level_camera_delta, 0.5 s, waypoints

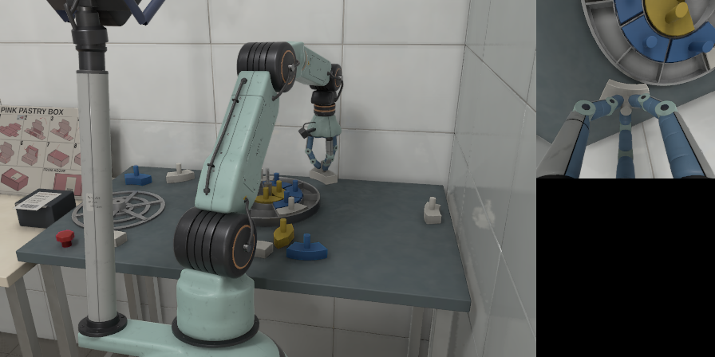R 148 502 1347, 0 100 1, -27 0 96, 9, tips 0 -12 147, 11 7 147, -12 7 146. Base. Camera 600, -1 37 93, 100 2 0

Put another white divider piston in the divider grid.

R457505496499535501491t500512493i484490490m514492491
